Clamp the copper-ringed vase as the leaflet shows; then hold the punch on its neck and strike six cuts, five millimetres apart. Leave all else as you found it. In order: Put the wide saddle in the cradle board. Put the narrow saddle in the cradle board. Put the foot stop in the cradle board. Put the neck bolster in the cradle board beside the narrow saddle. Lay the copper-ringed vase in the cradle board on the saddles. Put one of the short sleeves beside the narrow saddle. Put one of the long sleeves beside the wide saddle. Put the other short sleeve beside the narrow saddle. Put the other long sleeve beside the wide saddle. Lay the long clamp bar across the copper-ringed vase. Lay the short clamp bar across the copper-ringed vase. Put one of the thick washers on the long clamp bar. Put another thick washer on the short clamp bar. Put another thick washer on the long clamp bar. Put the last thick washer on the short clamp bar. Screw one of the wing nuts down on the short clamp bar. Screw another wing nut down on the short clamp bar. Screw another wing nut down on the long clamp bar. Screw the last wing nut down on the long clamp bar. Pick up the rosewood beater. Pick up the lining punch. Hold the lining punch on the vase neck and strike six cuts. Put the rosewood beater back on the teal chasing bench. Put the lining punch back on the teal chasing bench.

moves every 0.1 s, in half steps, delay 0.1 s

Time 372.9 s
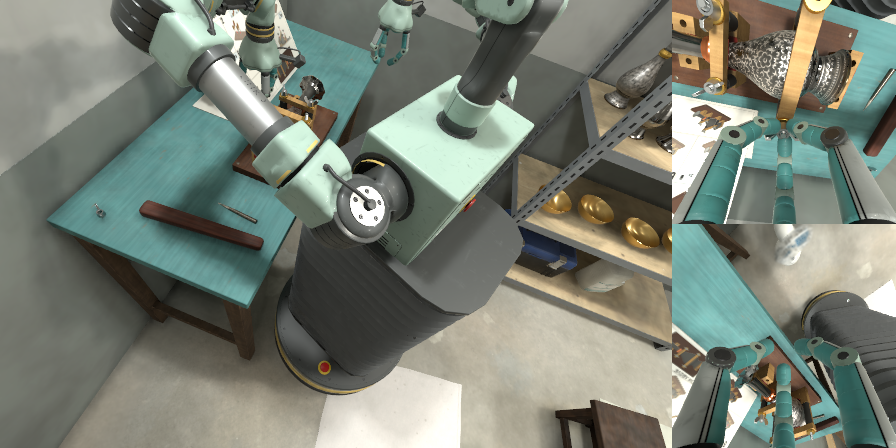C556 R557621479500600500510500400028t500478647i519511647m481511647e624580484 L476633430500600499538499408010t500512647i511494646m487494646e452558365

Lt500488494i486507492m515506492
L500492500502498501500t500496498i495502498m505502498
L500484500t500501500i501500500m499500500
L500468500t500502500i502499500m498499500
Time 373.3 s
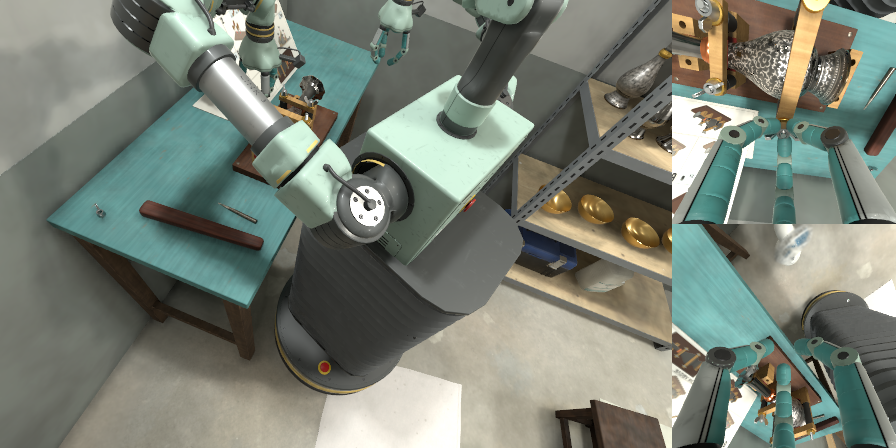C556 R557621479500600500510500400028t500478647i519511647m481511647e624580484 L476633430500600499538499407011t500512647i512494646m487493647e452558365

L498454499t500502500i502498500m498499500
L499460498500486500500t500503499i503497500m497498500e511476497
L499476496500468500500t500509499i507494500m495496500
L501492496500428500500t500507499i505497500m497497500
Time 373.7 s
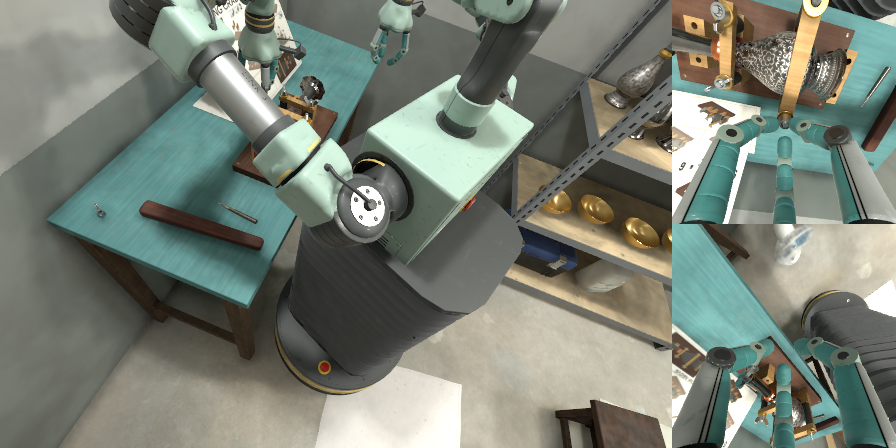C556 R557621479500600500510500400028t500478647i519511647m481511647e624580484 L475627431500600500540500408017t500516648i515492646m484492647e453554364

L501498496500390500500i503498500m498498500
L501498498500362500500
L501498496500352500500t500499500
L501496496502350501500
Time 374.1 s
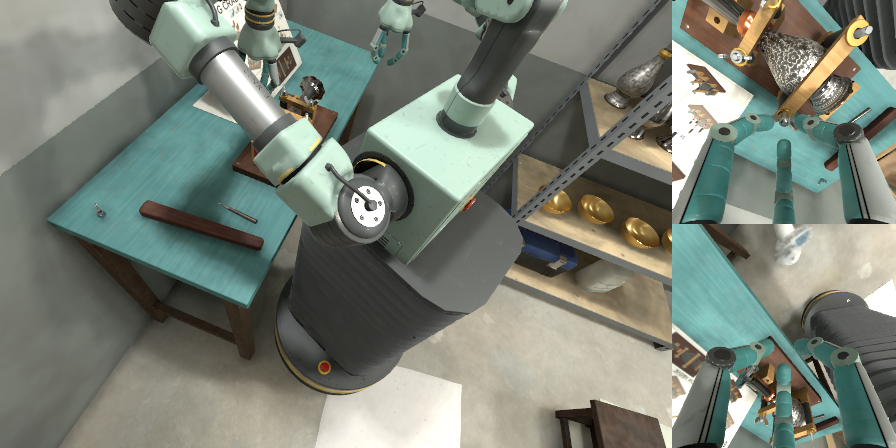C556 R557621479500600500510500400028t500478647i519511647m481511647e624580484 L476626430500600500581500441029t500523647i519489646m481489647e454553364

L501498496502350501500
L499496496502348501500e504498501
L499498496501348498500
L501498498500348500500
